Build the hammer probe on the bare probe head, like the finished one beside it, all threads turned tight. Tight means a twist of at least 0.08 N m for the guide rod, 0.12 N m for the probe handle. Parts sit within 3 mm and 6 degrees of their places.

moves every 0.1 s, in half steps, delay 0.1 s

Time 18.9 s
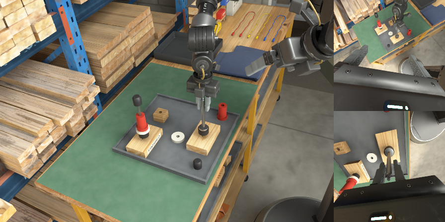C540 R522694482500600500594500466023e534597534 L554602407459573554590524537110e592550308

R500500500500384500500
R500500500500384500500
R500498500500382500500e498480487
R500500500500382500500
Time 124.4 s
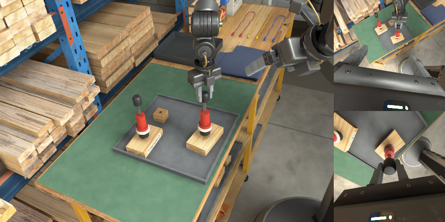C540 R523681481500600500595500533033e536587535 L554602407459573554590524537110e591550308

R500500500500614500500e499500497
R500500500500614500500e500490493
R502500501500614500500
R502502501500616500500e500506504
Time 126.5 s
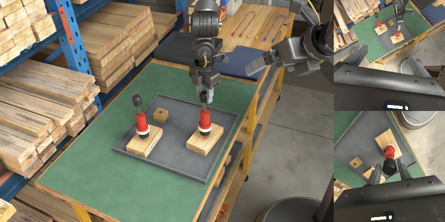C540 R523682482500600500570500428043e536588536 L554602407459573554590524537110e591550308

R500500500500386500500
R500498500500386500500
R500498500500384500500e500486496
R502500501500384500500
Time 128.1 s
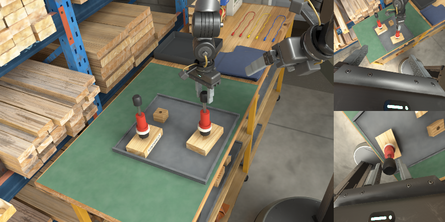C540 R523682481500600500426500567043e536578531 L554602407459573554590524537110e591550308

R500500500500384500500
R500500500500386500500
R500500500500384500500e501502503
R502500501500384500500
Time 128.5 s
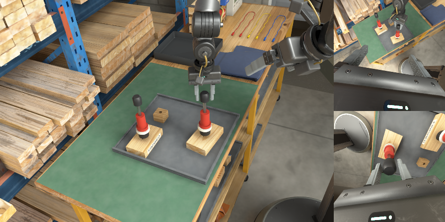C540 R523682481500600500400500494043e536577530 L554602407459573554590524537110e591550308

R502500501500386500500
R500498500500410500500
R500500500500452500500
R500500500500486500500
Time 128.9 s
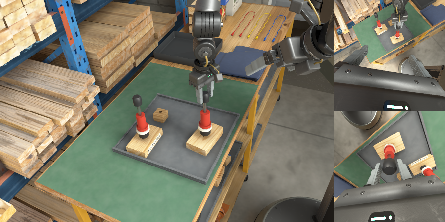C540 R523682482500600500427500431043e536577530 L554602407459573554590524537110e591550308

hold
R500500500500500500476
hold
hold
hold
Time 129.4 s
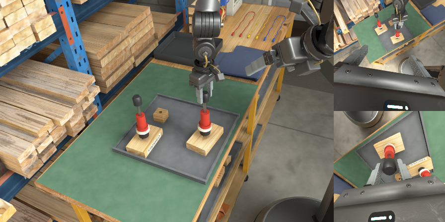C540 R523682482500600500429500430036e536577530 L554602407459573554590524537110e591550308

hold
hold
R500500500500524500500
R500500500500566500500
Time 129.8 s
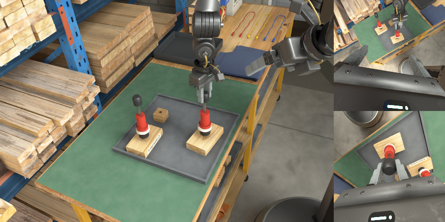C540 R523682481500600500428500430033e536577530 L554602407459573554590524537110e591550308

R502500501500598500500e499510509
R502500501500610500500
R500500500500610500500
R500500500500612500500
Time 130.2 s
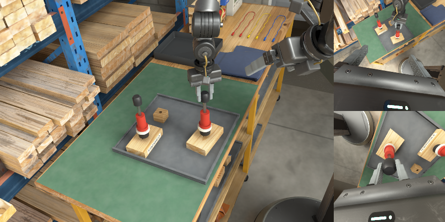C540 R523682481500600500401500489033e536579531 L553602407459573554590524537110e591550308

R502500501500612500500e500510507
R502500501500612500500
R500500500500612500500
R500500500500612500500
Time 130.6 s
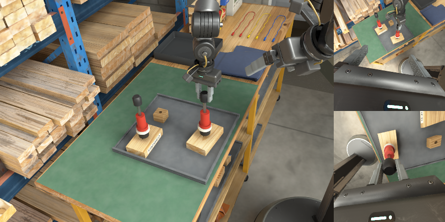C540 R523682481500600500422500563033e536582533 L554602407459573554590524537110e591550308

R502500501500612500500e499512502
R502500501500612500500
R500502500500610500500
R500502500500612500500
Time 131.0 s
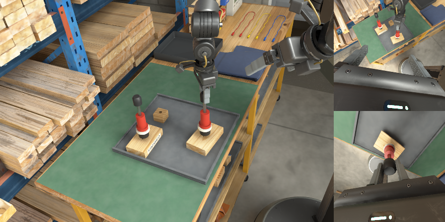C540 R523682481500600500489500599033e536585534 L554602407459573554590524537110e591550308

R502502501500612500500e500510504
R502502501500612500500
R500502500500610500500
R500502500500612500500
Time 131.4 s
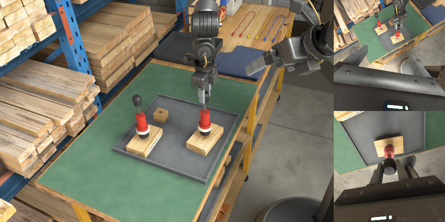C540 R523682481500600500562500579033e536587535 L554602407459573554590524537110e591550308

R502502501500612500500e500502500
R502502501500612500500e500488496
R500502500500612500500
R500502500501612498500e499504502
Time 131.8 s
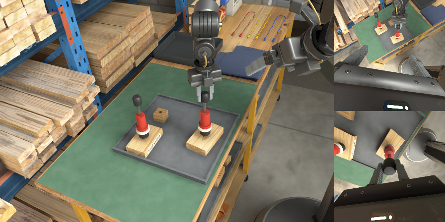C540 R523682481500600500599500512033e536588535 L554602407459573554590524537110e591550308

R502502501498600499500
R502502501500578500500
R500502500500560500500
R500502500500552500500e499492497
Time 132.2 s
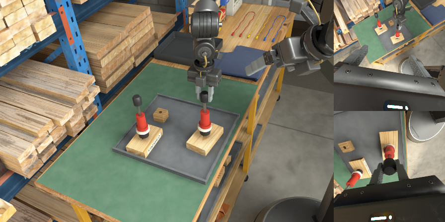C540 R523682481500600500587500451033e535589536 L554602407459573554590524537110e591550308

R502502501500552500500e500482496
R502502501500552500500
R500502500500542500500
hold
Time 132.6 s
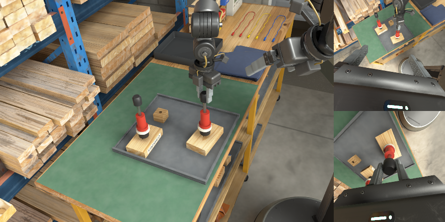C540 R523682481500600500564500423033e535587535 L554602407459573554590524537110e591550308

hold
hold
hold
R500502500500514500500
R502502501498526499500
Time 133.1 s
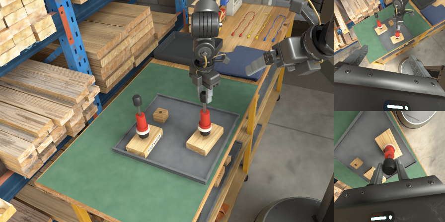C540 R523682481500600500560500420033e535588535 L554602407459573554590524537110e591550308

R502502501498520499500
R500502500500508500500
hold
hold
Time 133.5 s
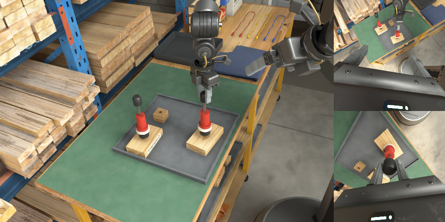C540 R523682481500600500550500414033e535588536 L554602407459573554590524537110e591550308

R502502501500500500512
hold
hold
hold
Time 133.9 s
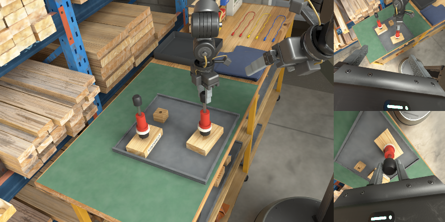C540 R523682482500600500550500413040e535588536 L554602407459573554590524537110e591550308

hold
hold
R498498499500500500540
R498488499500500500540
R500476500500500500540e504476498
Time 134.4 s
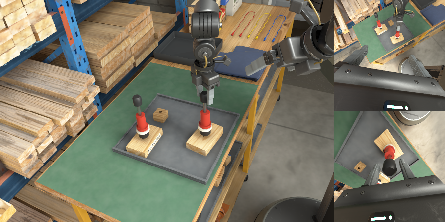C540 R523682482500600500550500413059e535589536 L554602407459573554590524537110e591550308

R501454503500500500537
R500440507
R496434521e521440520
R492442540e528440531
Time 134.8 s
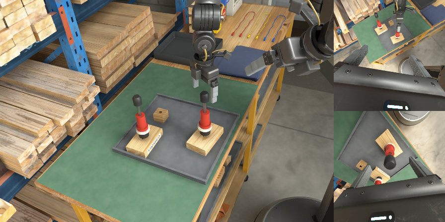C540 R523674482500600500550500413109e537582537 L554602407459573554590524537110e591550308

R489450555e531456541
R488460561e533472549
R489470552
R492482535
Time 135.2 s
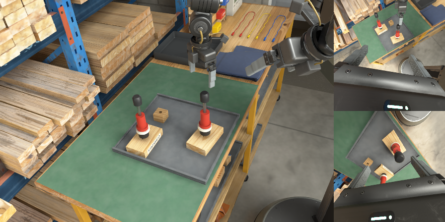C540 R521663492500600500550500413110e543573544 L554602407459573554590524537110e591550308

R498490515
hold
R499500497
hold
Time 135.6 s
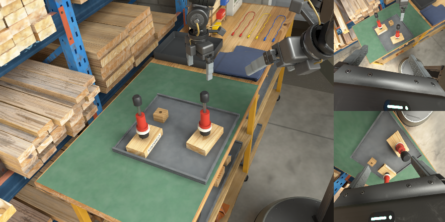C540 R520661496500600500550500413110e545571548 L554602407459573554590524537110e591550308

hold
hold
hold
hold
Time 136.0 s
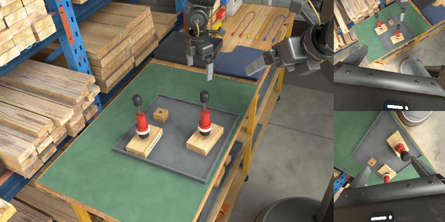C540 R520661496500600500550500413110e545571548 L554602407459573554590524537110e591550308

hold
hold
hold
hold
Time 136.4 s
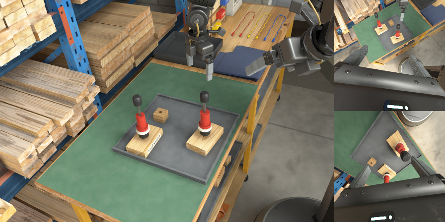C540 R520661496500600500550500413110e545571548 L554602407459573554590524537110e591550308

hold
hold
hold
hold
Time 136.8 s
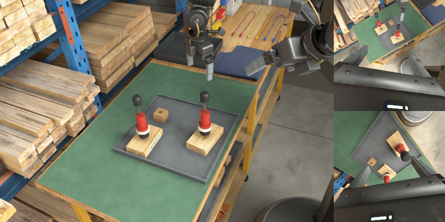C540 R520661496500600500550500413110e545571548 L554602407459573554590524537110e591550308

hold
